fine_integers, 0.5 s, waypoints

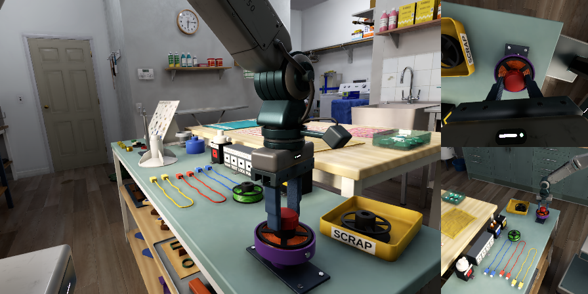R 524 38 91, 0 0 -100, -94 -35 0, 46. Base. Camera 291 -290 300, 35 91 -21, 93 -37 -6
52358,3777,9141,25845,-17845,-17,4612,0,0,0

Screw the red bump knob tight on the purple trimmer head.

52426,3721,9224,12009,-29033,-29,4048,2,0,1
